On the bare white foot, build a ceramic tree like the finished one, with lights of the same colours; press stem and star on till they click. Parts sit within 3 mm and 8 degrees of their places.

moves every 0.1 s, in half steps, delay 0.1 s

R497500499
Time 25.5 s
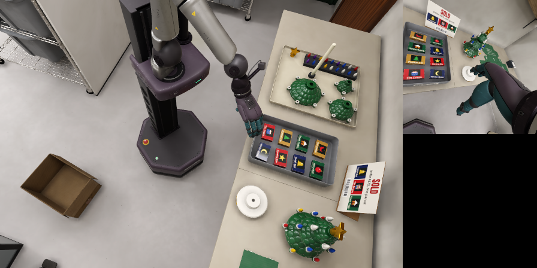C566 R555704359500600500559500419096t515488623i521606624m504606625r487607622l472604602e479600422

Rm500498500
Ri498500500m500481499r500489501l500498501
R498498501i496500500m500456485r500458494l502476507
Ri495500500m502445462r502437467l506446496
Rm502460457r503450448l507440468
Ri498500500m502483470l505462455
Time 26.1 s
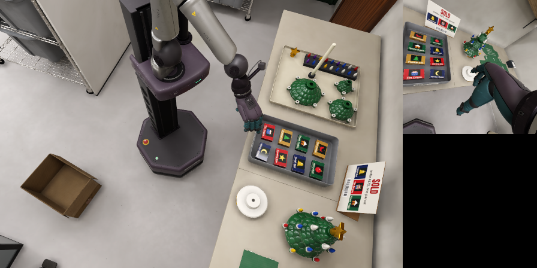C566 R555704359500600500559500419073t515488623i516604624m505547591r489543590l477549597e479600422

Rl501489465
Rm500499494l500500486
Rm500500495r500501495l500501494
B500503500
B500510500
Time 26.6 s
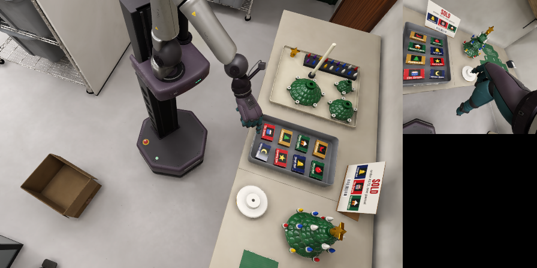C566 R555704359500600500559500419072t515488623i515605624m506543575r490540567l478538560e479600422

R498500501 B501521500
B501532500
B502542499
B502549499
B502555499
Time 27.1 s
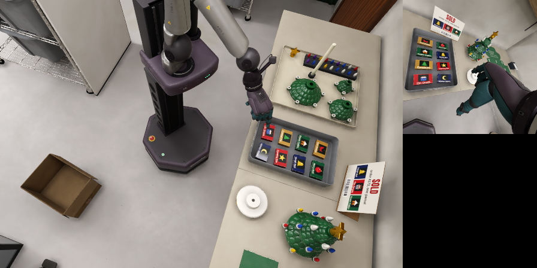C566 R570704369500600500559500419072t515488623i515606624m506543574r490540566l478539560e494600433

B502560500
B502564500
B502566499
B502566499
B503564499
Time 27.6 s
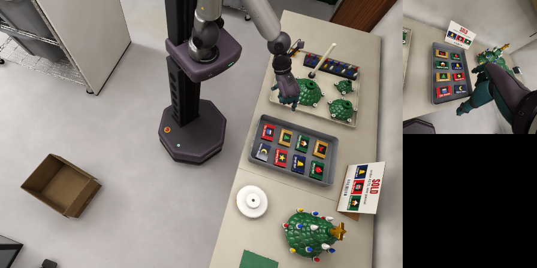C566 R596705387500600500558500419072t515488623i515606624m506543574r490540566l478539560e517600448

B502560499
B502554499
B502548500
B502540500
B501531500
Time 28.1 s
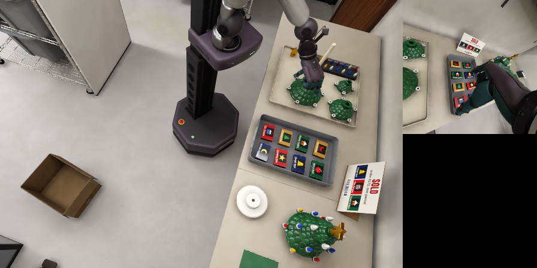C566 R623705404500600500558500419072t515488623i515606624m506543574r490540566l478539560e547600467

B500521500
B500511500
hold
hold
hold
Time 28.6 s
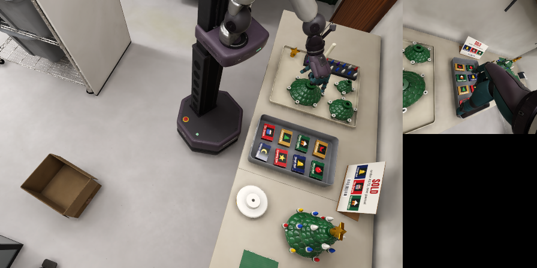C566 R627705407500600500558500419072t515488623i515606624m506543574r490540566l478539560e551600471

hold
R502498506t500501500i500499500
R513498523t500512501i500489501
R528498546t500514501i500487501
R551498576t500515501i500485501
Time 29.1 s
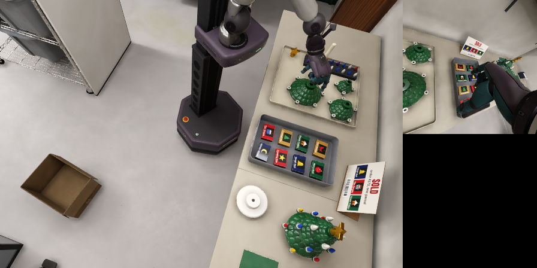C566 R629704410500600500558500419057t515498624i515595625m506543574r490540566l478539560e551600471

R567498600t500513500i500486500
R577496615t500513500i500487500
R580496620t500513500i500488500
R583498623t500505500i500495500
R583500623t501521496i502479496m500500498r500500498l501501498
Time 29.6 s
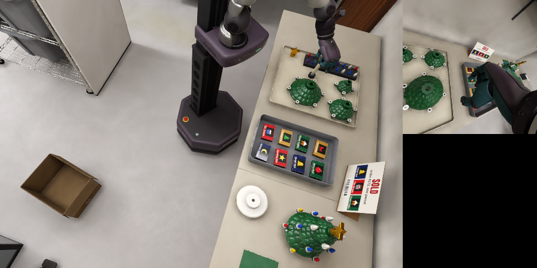C566 R644704432500600500558500419029t515516624i515576625m506543574r490540566l478539560e556601470

R583500623t500502500i500498500m501500500r500500499l500501500
R583500623t500501500i500499500m500500501
R583502623t499494502i498508502m500500501r500500501l500500501
R580506622
R575512616
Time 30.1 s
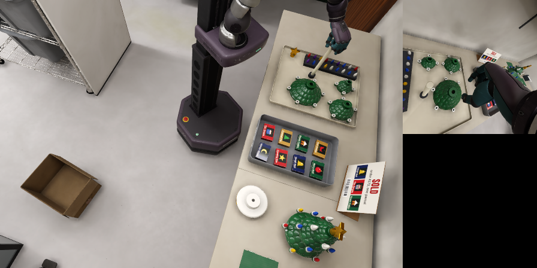C566 R662705457500600500558500419023t515520625i515573626m506543574r490540566l479539560e571603469

R566516602t500499500
R546520573
R526520543
R509514518
R502508506
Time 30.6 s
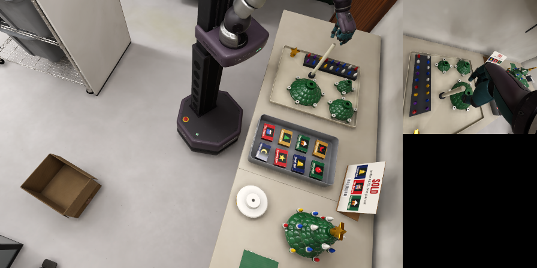C566 R672708472500600500558500419025t515519625i515574626m506543574r490540566l479539560e582607471

hold
R498500501500498500500
hold
hold
hold
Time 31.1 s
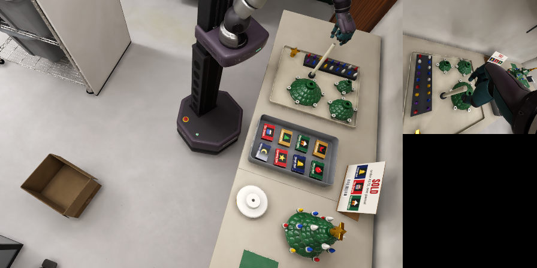C566 R672709472500600500559500419025t515519625i515574626m506543574r490540566l479539560e583607471

hold
R496498501
R493496500
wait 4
R497524495t500506500i500494500
R496548493
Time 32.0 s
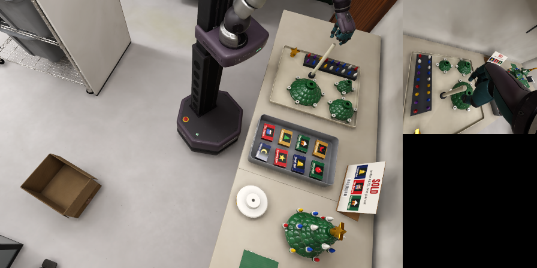C566 R671709472500600500559500419024t515519625i515574626m506543574r490540566l479539560e583607471

R496558493t500506500i500493500
R498548497t500505500i500493500
R496528498t500505500i500493500
Rt500505500i501493500
Rt500505500i501493500
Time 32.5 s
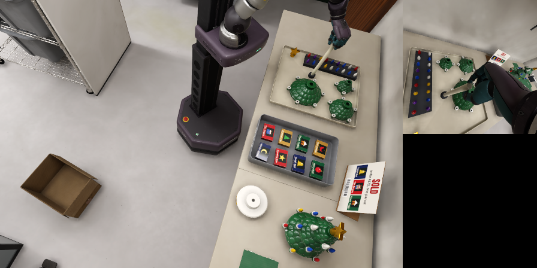C566 R671718471500600500559500419010t515529625i515563626m506543574r490540566l479539560e587609472

R497500499t500505500i501493500
Rt500507498i501492497
Rt502520492i504480491m500500497r500500498l500500498
Rt504532486i506470484r500500497
Rt505535483i506468482m500500497r500500497l501500497
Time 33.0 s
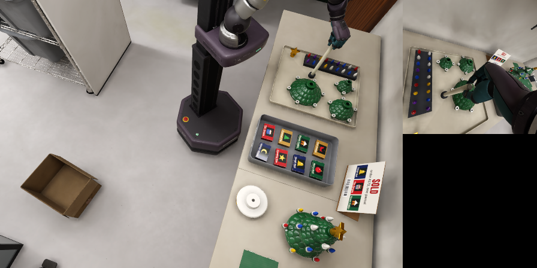C566 R671718471499600500559500419005t515531624i518558626m506543573r490540565l479539559e588609472

Rt505535484i505467482m500500497r500500497
R497494499t506534484m500500497r500500497l501501497
R497474499m500500497r500500497
R496448498m500500497r500500497l500500498
R493418493500502500500m500500497r500500497l500500498
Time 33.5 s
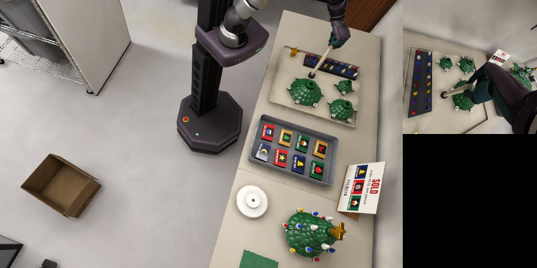C566 R671716471500600500559500419004t514532624i516558625m506544568r490540560l479540555e586609472

R485394481
R472386458500506500500m500500497r500501498l500501498
R457392432500508500500
R443416408500512500500
R433440389500514500500t507534484m500501499r499501499l500501499
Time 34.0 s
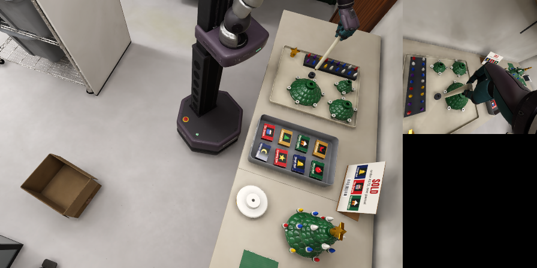C566 R667696463500600500556500417004t514532624i516558625m507544564r491541557l479541552e570603470

R426464379500518500500
R422482374500518500500
R422494374500518500500r500502499
R423502371500518500500
R423504371500518500500
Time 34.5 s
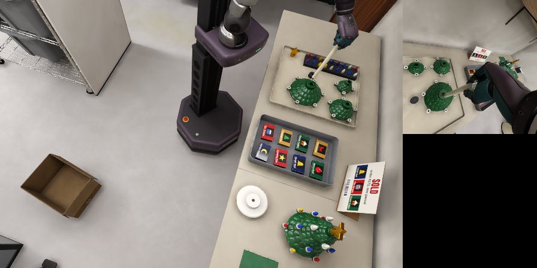C566 R652690438500600500546500411004t515532624i516558625m507545563r490542556l478542551e556601470

R422504369500518500500
R421504372499518498500
R420504370497516499500
R421504372498516501500
R421504372500518500500
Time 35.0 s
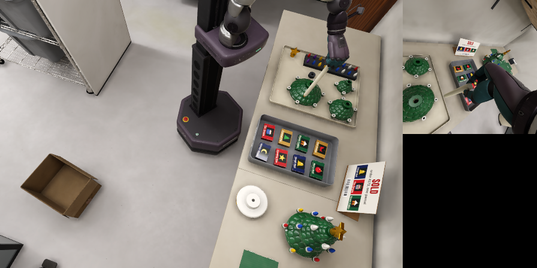C566 R637692412500600500535500406004t515532624i516558625m507545563r490543556l478542551e553600471

R421506372500518500500
R421504372499518498500
R420504370497518499500
R420504370498518501500
R420506370500518500500
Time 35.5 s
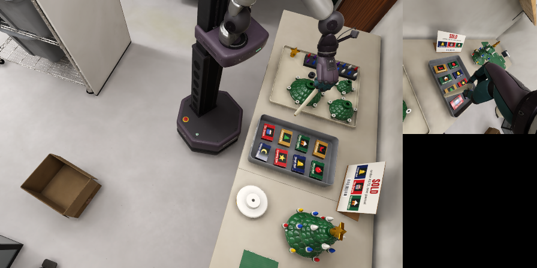C566 R622693385500600500523500403004t515532624i516558625m507545563r490543556l478542551e557601466

R423504371500518500500
R421504372500518500500
R421504372497518499500
R421504372497516499500
R421504372497516499500
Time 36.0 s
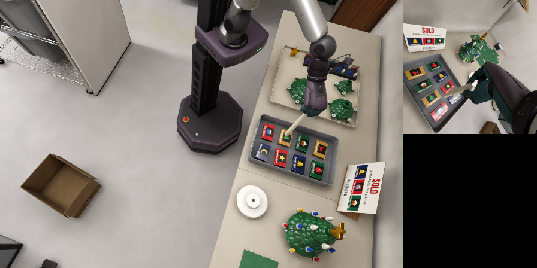C566 R606694359500600500510500401004t515532624i516558625m507545563r490543556l478542551e563604454

R421504372500518500500
R421506372500518500500
R421506372500518500500
R421506372497518499500
R422506374497518499500
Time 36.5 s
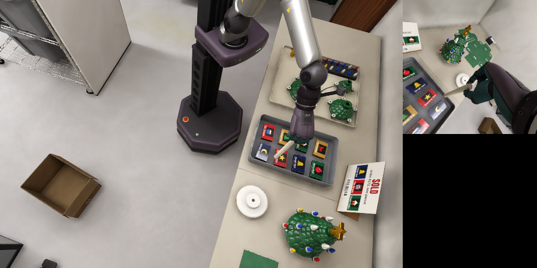C566 R591696332500600501498501400004t515532624i516558625m507545563r490543556l478542551e565610436

R422508374497516499500
R424512375500516500500
R425520377500514500500t508534484i507468483
R432530392
R443540408497506499500
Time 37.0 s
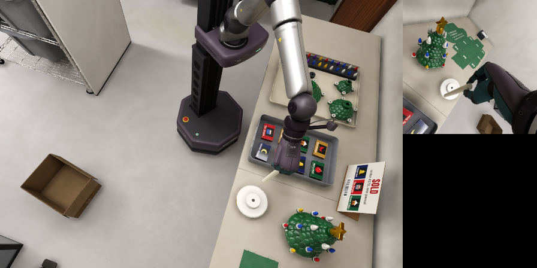C566 R576698306500600501487501401004t516532624i516558625m507545563r490543556l478542551e563623416

R460544437497504499500
R477544465t499526490i505474488m500501499l500500499
R488530486t495521492i504478490
R496516498t494514496i503484494
Rt494514496
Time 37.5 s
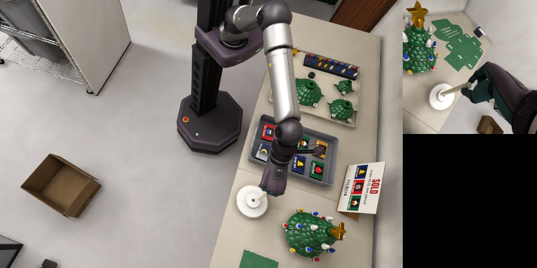C566 R569707295500600500485500401004t521533624i517559626m507546562r490543556l478542550e562630408

Rt496515495
Rt499516495
hold
hold
hold
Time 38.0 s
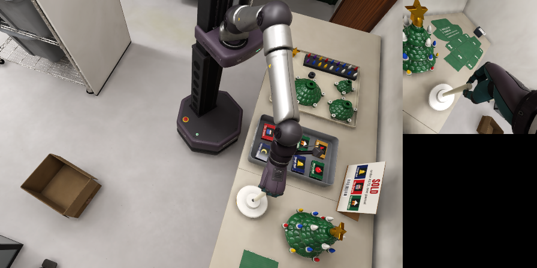C566 R569707295500600500484500401006t516532625i516559626m507546562r490543556l478542550e562631408

hold
R501498504
hold
hold
hold
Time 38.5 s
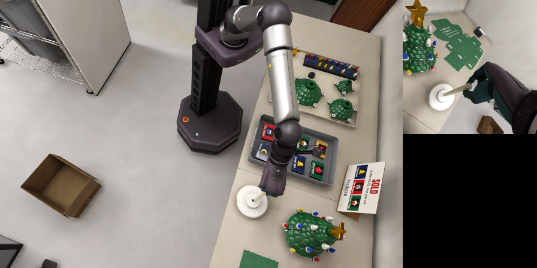C566 R569707295500600500484500401006t516532625i516559626m507546562r490543556l478542550e562630408

hold
R498498504
R495500503
R495504503
R494508502
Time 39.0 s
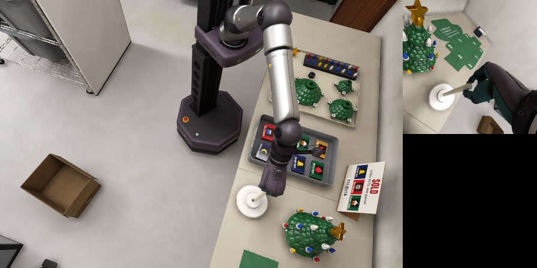C566 R569707296500600500484500401006t516532625i516559626m507546562r490543556l478542550e562630408

R497510502
R498512501
R499512503
R499512503
R499510503
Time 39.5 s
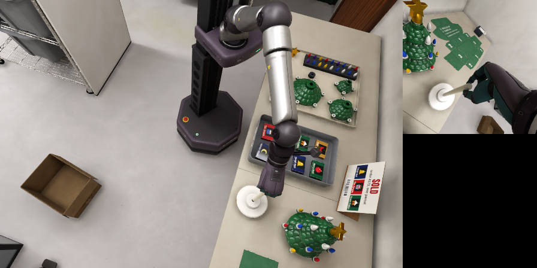C566 R569710296500600500484500401006t516532625i516559626m507546562r490543556l478542550e562631408

R498508501
R500508500
R500508500501500502500
hold
hold
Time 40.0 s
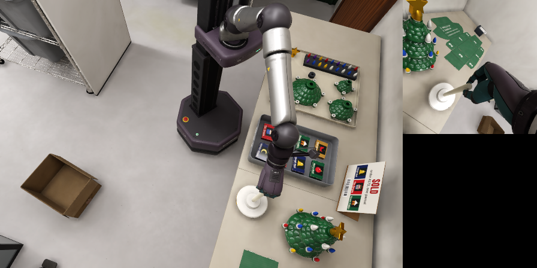C566 R569712295500600500484500401006t516532625i516559626m507546562r490543556l478542550e562632407

hold
Rt501513496i501488496
Rt500504499i500496499
Rt500499500i500501500
Rt500497500i500503500
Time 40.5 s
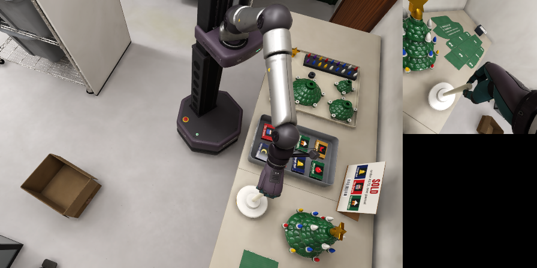C566 R569712295499600500484500401007t516531625i516560626m507546562r490543556l478542550e562632407

Rt500495500i500505500
Rt500490499i500512499m500499505r500498504l501498502
Rt500493500i500509500m500498507l501498505
Rt499497500m500498508r500498507l500499504
Ri499501500m500499507r500500504l500499506
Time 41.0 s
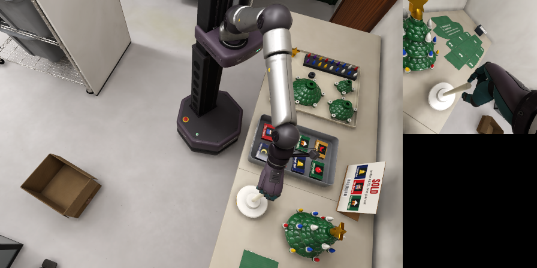C566 R569712295499600500484500401021t516522624i516571626m507544568r490541559l479540554e562632407

Rr500500502
Rr500500502l501499504
R501484502r500500502
R502470503r500500502
R504458502499500498500m500500501r500500502
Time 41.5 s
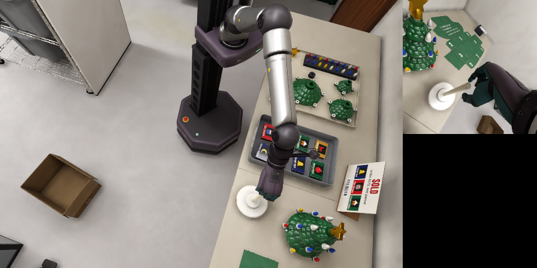C566 R569711295499600500484500401020t515522624i515571625m507543573r490541564l479539559e562632407

R503458505
R502468503r500499501
hold
hold
hold
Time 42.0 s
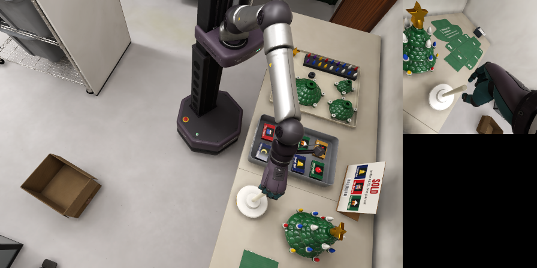C566 R569705295500600500484500401020t515522624i515571625m507543574r490540566l479539560e562630409

hold
R499502503t500505500i500495500
R500506500
Rt500505500i500494500
Rt500505500i500494500
Rt500504500i501494500
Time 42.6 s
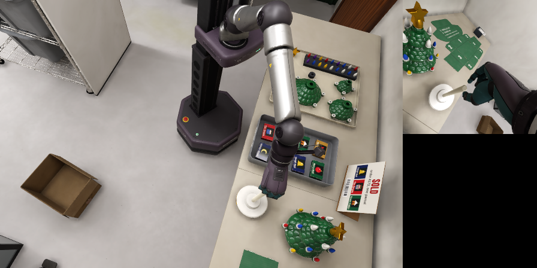C566 R570706295500600500484500401012t515528624i515566626m507543574r490540566l479539560e562631408

Rt500504500i501494500
Rt500505500i501494500
Rt500505500i500494500
Rt500505500i501494500
Rt500505500i501494500
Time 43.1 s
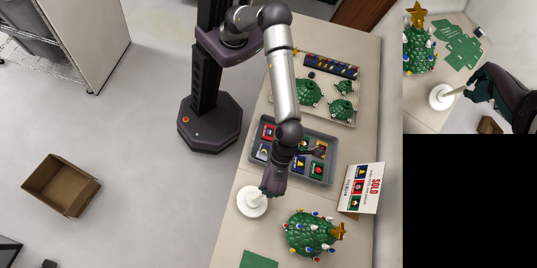C566 R570706295500600500484500401000t515535625i516556626m507543574r490540566l479539560e562631408

Rt500505500i501495500
R499500503t500505500
R499504503t500503499i500497499
R499508503t500506498i500495498m500500499r500500499l500501499
R499510503i500496499m500500497r500501498l500501498
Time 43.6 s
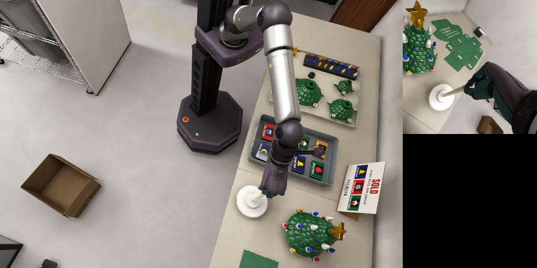C566 R570706295500600500484500401000t515539625i517551625m507543574r490540566l479539560e562631408

R499510503t500504499i500498500
R499510503i500499500m500500499r500500499
R499512503t501512497i501492497
R499516503t502522492i503481492m500500498r500500498l500500498
R499520503t504530486i506472485m500500497r500500497
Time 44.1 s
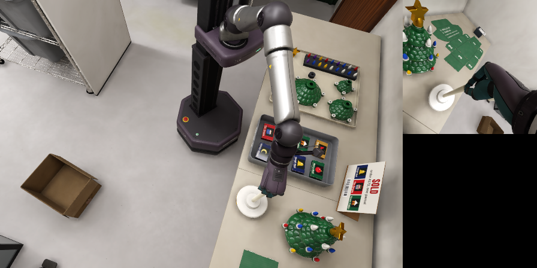C566 R570707295500600499484499401000t515540625i517550625m507543572r490540564l479540558e562631408

R498524504t503522491i504480491m500500497l501501498
R499526506t501501500i499502501r500501498
R497530507t505525489i505477488m500500498r500501498l500501498
R497532507t502507498i500497499m500501499l500500499
Rt504524490i504481491
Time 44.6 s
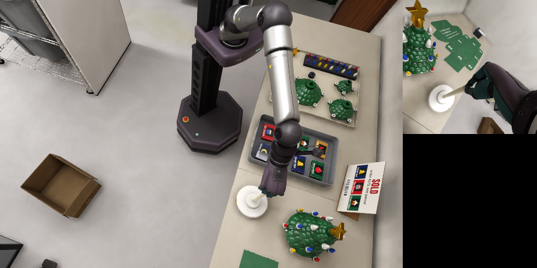C566 R570708295500600498485498401000t513540625i517549625m507543568r490541560l479541554e563631408

Rt503515495i502490496m500501499l500500499
Rt503509497i501495498m499500500l500499500
Rt503510497i501493498m500500501r499500501l500499501
Rt505527488i504477488
R499526506t505529487i505476487m500500499r500500499l500501500
R499502506t504519492i503485493m500500501r500500501l501500500
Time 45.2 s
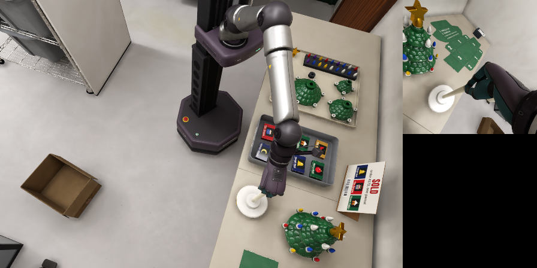C566 R569708295500600498484498401000t513540625i517548625m507544568r490541560l478540555e563631408

R503478512t503502498i500503499m500499504r500499503l501500502
R526468538t503488500i498515501m500500506r500499505l500500502
R553464568t502487500i498515500m500500505r500499505l500500502
R576478596500496500500t501489501r500500502l500500502e531440571
R588500610500494500500r500500501
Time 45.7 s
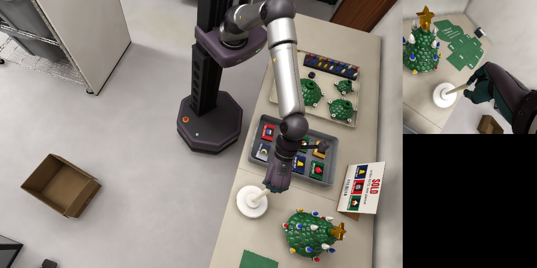C566 R576704303500600500485500401009t515530624i515564625m507544574r490540566l478540557e566625415

R590518613500492500500l500500502
R593528613500490500500
R593532613500488500500l500499501
R591532615500488500500
R591532615502488499500
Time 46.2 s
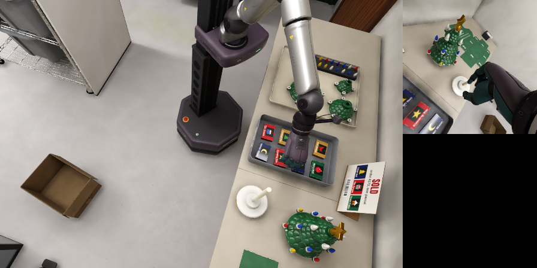C566 R594708323500600499491499400012t515528625i515565625m507544574r490540566l478539559e572617427

R591532615503488501500l501500500
R592534612501488502500
R592534612500488500500
R592534612500488500500
R590534613500488500500
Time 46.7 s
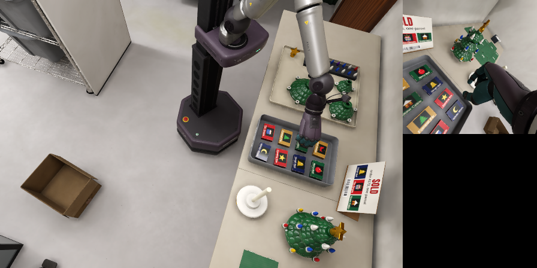C566 R615716349500600499500499400012t515528625i515565625m507544574r490540566l479539559e583613443

R590534613500486500500
R590534613500486500500
R590534613502486499500
R590534613502488499500e540508555
R589534611500488500500
